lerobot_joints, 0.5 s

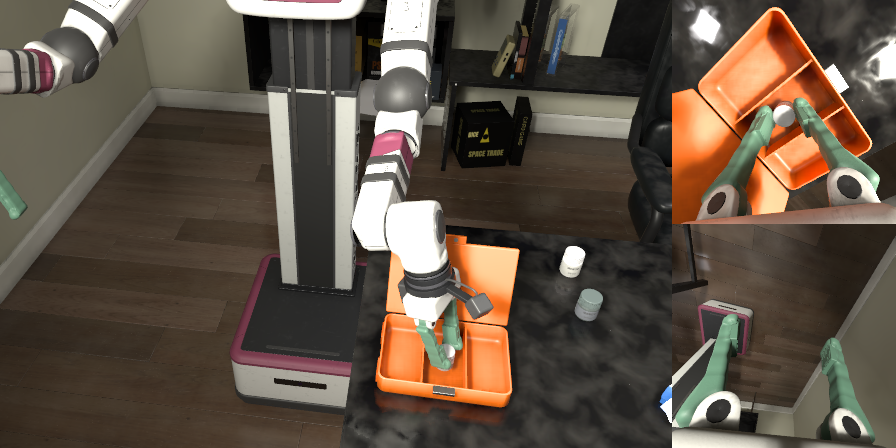R joints 46 30 68 28 -114 3, 531 -383 200, 0 0 -100, 0 -100 0, 100. L joints 47 6 30 -8 -71 -105, 567 305 38, 13 28 -95, 90 -43 -1, 25. Torso joints 791. Camera 1148 225 724, -77 -11 -63, -14 99 0
{"right_j1.pos": 45.8, "right_j2.pos": 29.9, "right_j3.pos": 67.8, "right_j4.pos": 28.4, "right_j5.pos": -114.5, "right_j6.pos": 2.5, "right_grip.pos": 100, "left_j1.pos": 47.3, "left_j2.pos": 6.4, "left_j3.pos": 30.2, "left_j4.pos": -7.8, "left_j5.pos": -70.8, "left_j6.pos": -104.6, "left_grip.pos": 25, "t1.pos": 791.0}

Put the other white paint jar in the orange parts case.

{"right_j1.pos": 45.8, "right_j2.pos": 29.8, "right_j3.pos": 67.9, "right_j4.pos": 28.4, "right_j5.pos": -114.5, "right_j6.pos": 2.5, "right_grip.pos": 100, "left_j1.pos": 46.7, "left_j2.pos": 6.5, "left_j3.pos": 31.6, "left_j4.pos": -7.8, "left_j5.pos": -71.7, "left_j6.pos": -104.8, "left_grip.pos": 37, "t1.pos": 791.0}
